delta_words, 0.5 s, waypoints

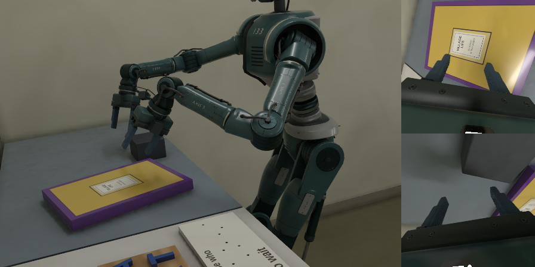R -337 446 1664, -23 93 -30, 77 -1 -64, 85. L -227 414 1291, -57 82 4, 72 48 50, 70. Base. Camera 1385, -3 29 96, 100 9 0

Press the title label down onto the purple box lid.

L right 47 up 31 near 24 tipaway 0 B500500500
